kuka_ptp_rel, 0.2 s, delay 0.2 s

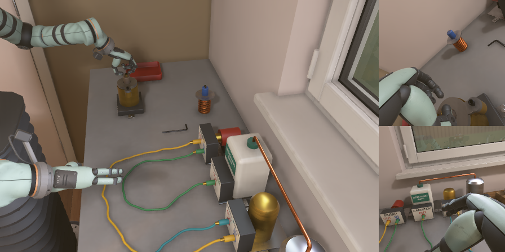R joints -13 39 1 138 50 -59 88, 382 -240 245, 36 70 -61, 89 -45 2, 81, tips 13 -10 103, 18 89 104, 3 90 105. L joints 16 45 -18 115 51 -96 76, 459 310 160, -1 1 -100, -97 -23 1, 7, tips 15 -25 90, 15 -53 92, 5 -37 62. Torso joints 309. Base. Camera 473 -740 751, 16 76 -63, 98 -20 1

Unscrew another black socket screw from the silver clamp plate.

R: PTP_REL {A1 0.07, A2 0.04, A3 0.06, A4 0.12, A5 0.06, A6 -0.17, A7 0.15}
L: PTP_REL {A1 1.88, A2 4.12, A3 -0.21, A4 -7.77, A5 20.98, A6 6.83, A7 -34.85}
